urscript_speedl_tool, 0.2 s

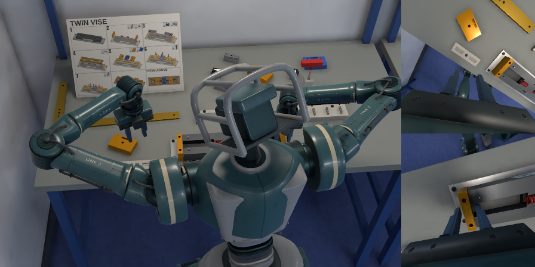R 278 1363 1167, 1 100 1, -100 1 -7, 33. L -212 1234 1073, 0 100 1, 90 -1 44, 39. Base. Camera 1409, 0 75 66, 100 1 0

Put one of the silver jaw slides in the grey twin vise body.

speedl(in_tool([0.000, 0.000, -0.077, 0.00, 0.00, 0.00]), a=5) # right
rq_move(179) # right
speedl(in_tool([0.000, 0.000, 0.000, 0.00, 0.00, 0.00]), a=5) # left
rq_move(165) # left
set_base([0.000, 0.000, 0.00])
